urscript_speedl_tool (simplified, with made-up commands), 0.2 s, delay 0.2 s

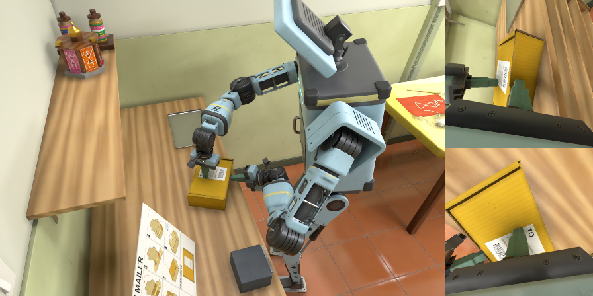R -74 1010 935, -1 100 -1, -92 0 38, 0. L 48 1035 942, -84 41 37, 38 91 -15, 0. Base. Camera 1095, 0 67 74, 100 0 0

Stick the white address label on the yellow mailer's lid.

right: speedl(in_tool([-0.029, -0.109, 0.004, 0.00, 0.00, 0.00]), a=5)
right: rq_move(255)
left: speedl(in_tool([0.000, 0.000, 0.000, 0.00, 0.00, 0.00]), a=5)
left: rq_move(255)
set_base([0.000, 0.000, 0.00])
